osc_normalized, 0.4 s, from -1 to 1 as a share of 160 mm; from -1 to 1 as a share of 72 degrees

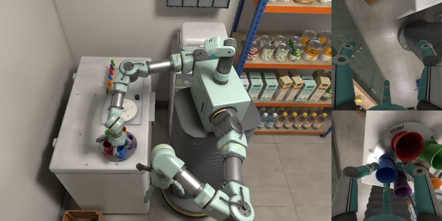R 517 36 74, 0 0 -100, -44 -90 0, 43, tips 0 -30 146, 25 15 147, -26 15 146. L 359 362 289, 0 0 -100, 0 -100 0, 142, tips 0 82 147, 71 -41 147, -71 -41 147. Base. Camera 455 731 1275, -15 -59 -79, -98 21 3

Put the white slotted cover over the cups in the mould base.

[-0.003, -0.006, 0.200, -0.001, 0.001, -0.024, 0.15, 0.000, -0.048, 0.001, 0.047, 0.023, 0.001, -0.042, 0.023, 0.001, 0.000, 0.000, 0.000, 0.000, 0.000, 0.000, -1.00, 0.000, 0.000, 0.000, 0.000, 0.000, 0.000, 0.000, 0.000, 0.000, 0.000, 0.000, 0.000]
